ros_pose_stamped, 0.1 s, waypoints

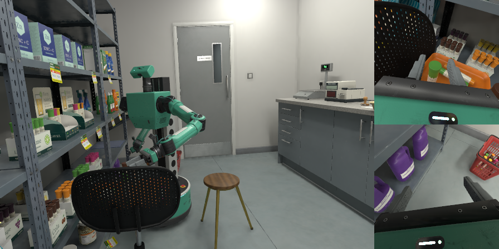R -68 -345 533, -43 -70 -56, -90 32 29, 110. L 790 547 806, 87 -43 -26, -44 -90 -1, 46. Base. Camera 1530 1391 1170, -81 -56 -17, -56 83 -5
right_pose: {position: {x: -0.0679, y: -0.3452, z: 0.5329}, orientation: {x: 0.562, y: -0.683, z: 0.151, w: 0.441}}
right_gripper: {position: 0.1100}
left_pose: {position: {x: 0.7899, y: 0.5472, z: 0.8062}, orientation: {x: 0.771, y: -0.182, z: 0.595, w: 0.137}}
left_gripper: {position: 0.0461}
base: {forward: 0.0000, left: 0.0000, turn_left: 0.000}

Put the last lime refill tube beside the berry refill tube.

right_pose: {position: {x: -0.0676, y: -0.3459, z: 0.5325}, orientation: {x: 0.566, y: -0.680, z: 0.153, w: 0.440}}
left_pose: {position: {x: 0.7898, y: 0.5473, z: 0.8062}, orientation: {x: 0.771, y: -0.182, z: 0.594, w: 0.137}}
base: {forward: 0.0002, left: 0.0000, turn_left: 0.000}
